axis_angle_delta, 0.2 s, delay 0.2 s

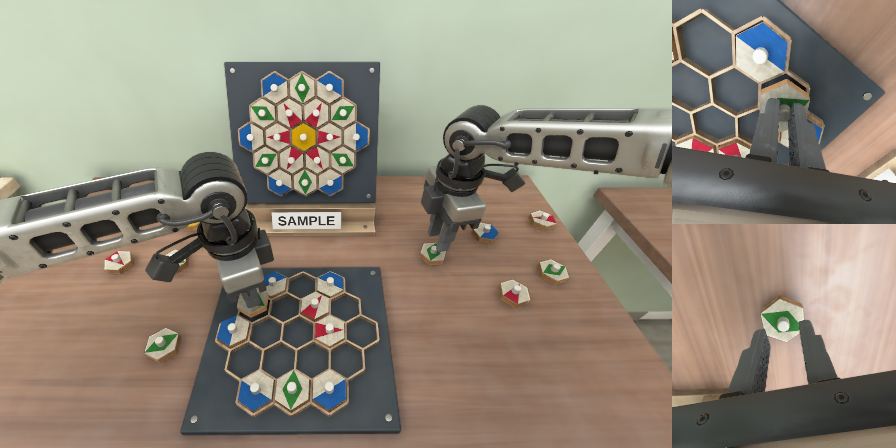R 500 -233 55, 0 0 -100, -100 -9 0, 29. L 407 97 59, 0 0 -100, 95 31 0, 11. Base. Camera 121 -8 485, 71 -7 -70, -9 -100 0

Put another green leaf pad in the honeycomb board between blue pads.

right position: 0.0 0.1 -2.4
left position: -0.1 0.0 -1.5; gripper: 0.0
base: 0.0 0.0 0.0
